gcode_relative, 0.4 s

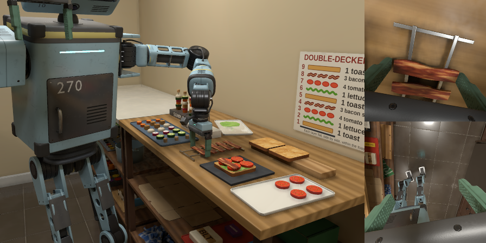R 359 -240 467, 0 0 -100, 0 -100 0, 110. L 357 346 22, 0 0 -100, -94 35 0, 110. Base. Camera 1132 -589 457, -66 71 -25, 73 68 0

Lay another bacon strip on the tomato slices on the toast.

T2 G91 G1 X0.0 Y0.0 Z0.0 A0.0 B0.0 C0.0 S102.5
